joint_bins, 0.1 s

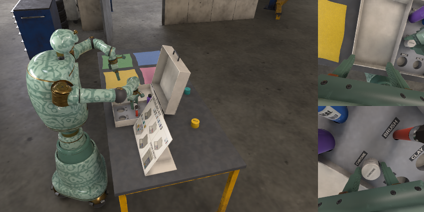R joints 84 -1 -102 66 -123 89 -97, 490 42 50, -1 -1 -100, -64 -77 1, 50. L joints 87 59 -78 131 116 -113 107, 403 231 214, 18 -1 -98, -1 -100 0, 79. Torso joints 333. Base. Camera 292 -1382 1160, 21 76 -61, 97 -25 1

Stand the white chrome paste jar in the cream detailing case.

128 128 128 129 128 128 129 130 128 128 128 128 128 128 128 184 128 128 128 128
